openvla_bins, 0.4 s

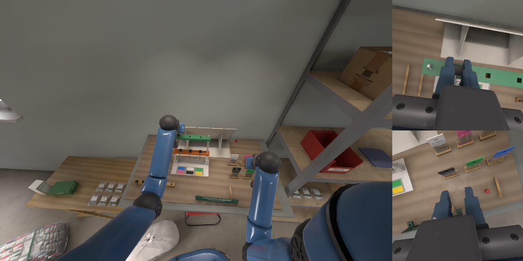R 276 181 699, 10 31 94, 98 14 -15, 24. L -103 3 803, 5 15 99, 100 6 -6, 15. Base. Head -12 44. Camera 1673, 0 -72 -69

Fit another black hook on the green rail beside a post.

128 128 128 128 128 128 66 128 134 133 128 128 128 0 128 128 128 128 128
